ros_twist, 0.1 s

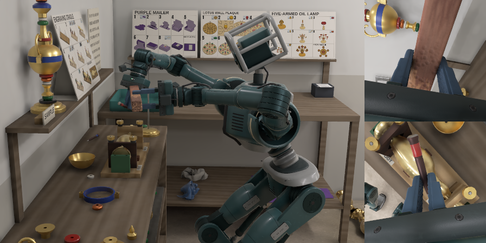R 514 -162 981, 34 22 -91, 68 -73 7, 10. L 533 182 1081, 98 -18 -5, -5 0 -100, 36. Base. Camera 765 1744 1420, -23 -94 -25, -97 24 1

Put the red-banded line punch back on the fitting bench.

right_twist: {linear: {x: 0.064, y: -0.033, z: -0.040}, angular: {x: -0.23, y: 0.16, z: 0.67}}
right_gripper: {position: 0.000}
left_twist: {linear: {x: 0.000, y: 0.000, z: 0.000}, angular: {x: 0.00, y: 0.00, z: 0.00}}
left_gripper: {position: 0.000}
cmd_vel: {linear: {x: 0.000, y: 0.000}, angular: {z: 0.00}}
